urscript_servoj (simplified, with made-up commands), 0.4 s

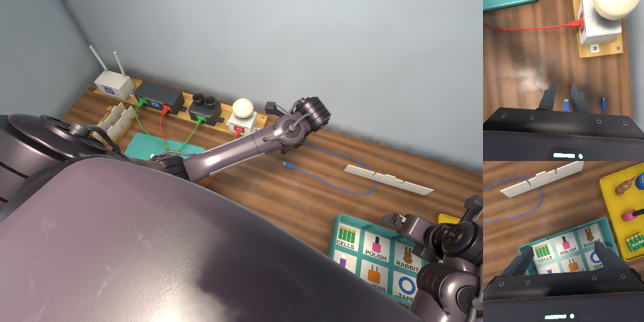R joints -16 -2 2 126 -1 -89 -2, 425 -231 168, 34 0 -94, 0 -100 0, 110. L joints 19 13 -35 88 13 -108 109, 492 174 112, -2 35 -94, 100 4 0, 27. Torso joints 795. Base. Head 34 62. Camera 108 36 747, 39 27 -88, 56 -83 0
right: servoj([-0.2847, -0.0274, 0.0326, 2.1997, -0.0173, -1.5602, -0.0274])
right: rq_move(0)
left: servoj([0.3352, 0.2272, -0.6152, 1.5290, 0.2269, -1.8873, 1.9030])
left: rq_move(193)
set_torso([0.795])
set_base([0.000, 0.000, 0.0000])
set_head([0.5994, 1.0790])

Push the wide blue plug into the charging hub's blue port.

right: servoj([-0.2867, -0.0281, 0.0325, 2.2020, -0.0174, -1.5599, -0.0278])
left: servoj([0.4523, 0.0356, -0.7070, 1.1882, 0.2937, -1.7819, 2.0473])
set_base([0.000, 0.000, 0.0002])
set_head([0.5974, 1.0790])
